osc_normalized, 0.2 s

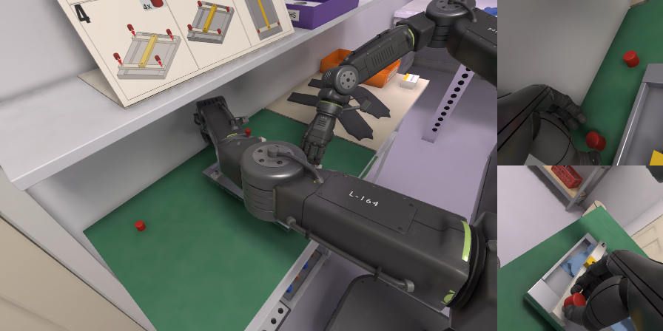R 431 -58 65, -1 -1 -100, -10 100 -1, 13, tips 13 28 104, 17 53 105, 3 54 106, -11 48 102, -23 49 92. L 720 41 36, 0 0 -100, -84 53 0, 36, tips 13 -15 104, 18 -63 106, 3 -64 106, -11 -64 102, -23 -65 92. Base. Camera 234 429 522, 50 -53 -69, -76 -65 -6

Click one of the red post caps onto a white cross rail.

[0.000, 0.000, 0.000, 0.000, 0.000, 0.000, 1.00, -0.006, -0.010, 0.006, 0.000, 0.000, 0.000, 0.000, 0.000, 0.000, 0.000, 0.000, 0.000, 0.000, 0.000, 0.000, 0.000, 0.000, 0.000, 0.000, 0.000, 0.000, 0.10, 0.000, 0.000, 0.000, 0.000, 0.000, 0.000, 0.000, 0.000, 0.000, 0.000, 0.000, 0.000, 0.000, 0.000, 0.000, 0.000, 0.000, 0.000]
